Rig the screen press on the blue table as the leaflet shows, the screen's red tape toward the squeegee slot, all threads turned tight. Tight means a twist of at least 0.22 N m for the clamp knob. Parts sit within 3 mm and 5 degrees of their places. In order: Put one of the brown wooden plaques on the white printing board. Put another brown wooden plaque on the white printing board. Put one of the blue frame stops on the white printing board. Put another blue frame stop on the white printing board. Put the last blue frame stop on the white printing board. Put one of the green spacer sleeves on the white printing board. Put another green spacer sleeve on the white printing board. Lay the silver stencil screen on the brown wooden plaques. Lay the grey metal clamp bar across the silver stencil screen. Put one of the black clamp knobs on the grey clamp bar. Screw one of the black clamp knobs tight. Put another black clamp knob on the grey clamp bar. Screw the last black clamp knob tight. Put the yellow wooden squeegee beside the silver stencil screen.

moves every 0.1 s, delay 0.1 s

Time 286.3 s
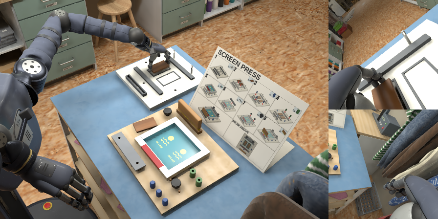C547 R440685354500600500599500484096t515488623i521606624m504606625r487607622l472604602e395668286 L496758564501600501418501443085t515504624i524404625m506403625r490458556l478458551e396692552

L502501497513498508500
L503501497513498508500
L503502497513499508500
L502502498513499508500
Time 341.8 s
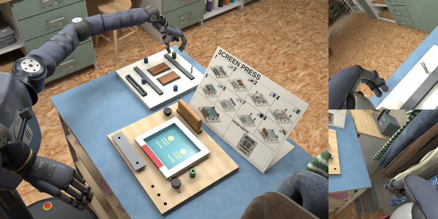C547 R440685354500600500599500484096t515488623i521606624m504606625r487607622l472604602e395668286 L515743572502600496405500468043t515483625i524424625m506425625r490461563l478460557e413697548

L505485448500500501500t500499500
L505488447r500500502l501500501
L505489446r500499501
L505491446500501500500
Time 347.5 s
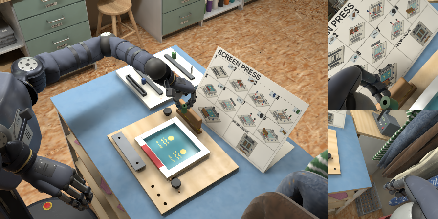C547 R440684354500600500599500484096t515488623i521606624m504606625r487607622l472604602e395668286 L520732478500600500405500470014t515467624i523437625m506438625r490457556l478459551e443701530

L502496554500499500500
L503497554
L503499554
L504500553
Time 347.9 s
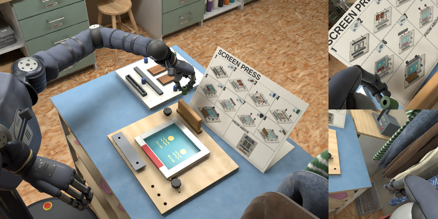C547 R440685354500600500599500484096t515488623i521606624m504606625r487607622l472604602e395668286 L521731502500600500405500469014t515467624i523437625m506438625r490457556l478459551e432699539

L505502553
L506503553
L506504553
L508506552
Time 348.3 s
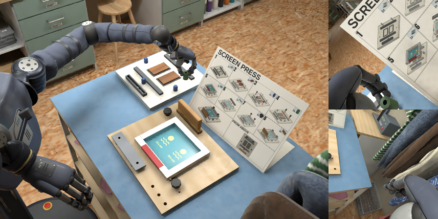C547 R440685354500600500599500484096t515488623i521606624m504606625r487607622l472604602e395668286 L524732522500600500405500469014t515467624i523437625m506438625r490457556l478459551e426699542

L509508552
L511511550
L513514548e507500496
L514515540
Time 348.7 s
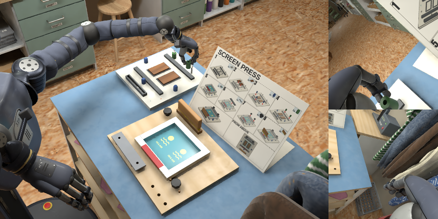C547 R440685354500600500599500484096t515488623i521606624m504606625r487607622l472604602e395668286 L529737547499600499405499469014t515467624i523437625m506438625r490457556l478459551e426699542

L513514531
L510514519
L506512510
L503507503
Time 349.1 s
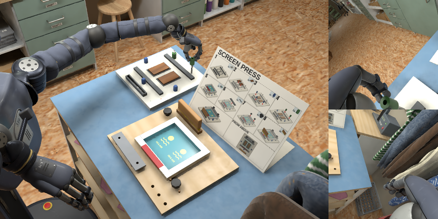C547 R441685354500600500599500484096t515488623i521606624m504606625r487607622l472604602e395668286 L533742556500600500405499469014t515467624i523437625m506438625r490457556l478459551e431700539

hold
Lt502493498i500506498
hold
hold
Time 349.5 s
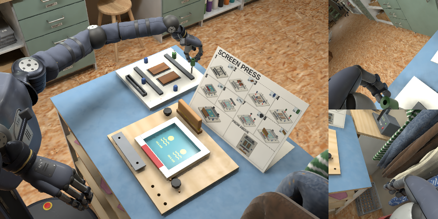C547 R440685354500600500599500484096t515488623i521606624m504606625r487607622l472604602e395668286 L534744557500600500405500469014t515467624i524438625m506439625r490457556l478459551e432701539

L500502502500500501500
L500504503
L500504502500500501500
L500504500
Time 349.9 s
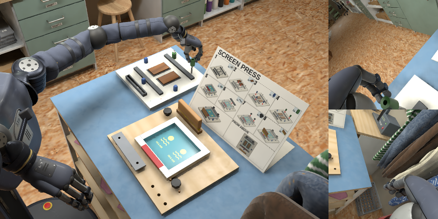C547 R440685354500600500599500484096t515488623i521606624m504606625r487607622l472604602e395668286 L534745558499600500405499469014t515467624i524438625m506439625r490457556l478459551e432701538

L500505499
L500507500
hold
L499506500
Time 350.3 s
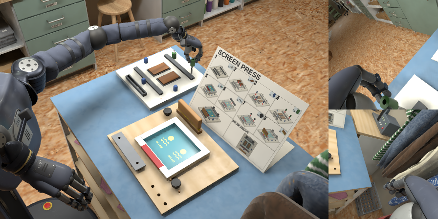C547 R440685354500600500599500484096t515488623i521606624m504606625r487607622l472604602e395668286 L534745557499600500405499469013t516467624i524438625m506439625r490457556l478459551e433702538

hold
hold
L499501500
L499497500
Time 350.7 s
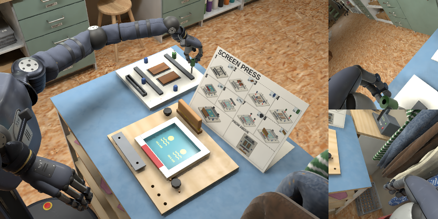C547 R440685354500600500599500484096t515488623i521606624m504606625r487607622l472604602e395668286 L534745557499600500405499469013t516467624i525438625m506439625r490457556l478459551e432702538

hold
L500498500
hold
hold
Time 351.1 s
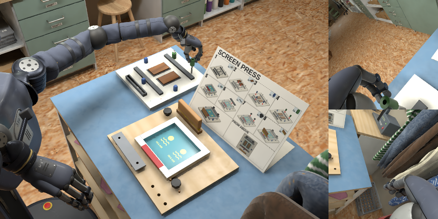C547 R440685354500600500599500484096t515488623i521606624m504606625r487607622l472604602e395668286 L534745557498600500405498469014t516467624i525438625m506439625r490457556l478459551e432701538

L500501499502500499500
L500503499504501497500
L499505499
L499505500
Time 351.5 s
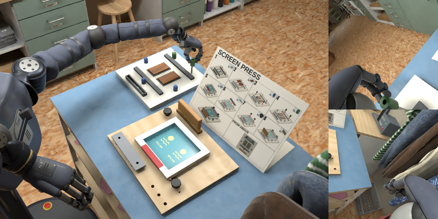C547 R440685354500600500599500484096t515488623i521606624m504606625r487607622l472604602e395668286 L534745557501600503405502470014t516467624i525438625m506439625r490457556l478459551e431702539

L499505500
L500505500
L500505500
hold
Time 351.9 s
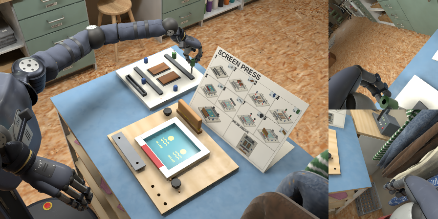C547 R440685354500600500599500484096t515488623i521606624m504606625r487607622l472604602e395668286 L534745557502600504405503470013t516467624i525438625m506439625r490457556l478459551e430702539

L499504500
L499501500
L500497500
L500496500
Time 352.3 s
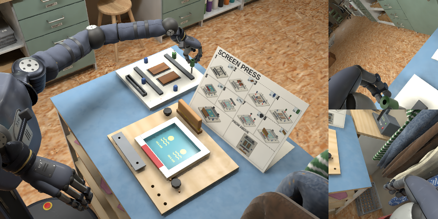C547 R440685354500600500599500484096t515488623i521606624m504606625r487607622l472604602e395668286 L534745557501600504405502470014t516467624i525438625m506439625r490457556l478459551e430702539

hold
hold
L500499500t500493498
hold
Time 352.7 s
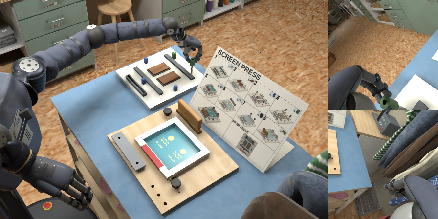C547 R440684354500600500599500484096t515488623i521606624m504606625r487607622l472604602e395668286 L533744557501600504405502470014t516467624i525438625m506439625r490457556l478459551e430702539

L501501499501500499500
L500503498502499499500
L499505499
L499505500
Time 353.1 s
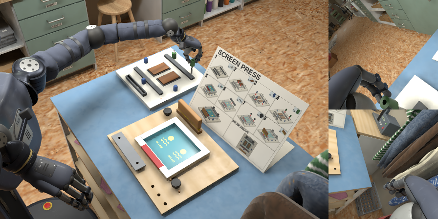C547 R440685354500600500599500484096t515488623i521606624m504606625r487607622l472604602e395668286 L534746557502600505405504469014t515467624i524438625m506439625r490457556l478459551e430702540

L500504500
hold
L500500500
hold
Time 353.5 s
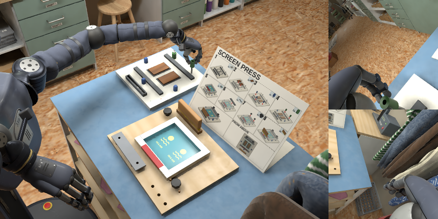C547 R440685354500600500599500484096t515488623i521606624m504606625r487607622l472604602e395668286 L534747557502600505405503469014t515467624i524438625m506439625r490457556l478459551e430702540

L500501500
L500508500500501499500
L500516500
L499520501501500499500
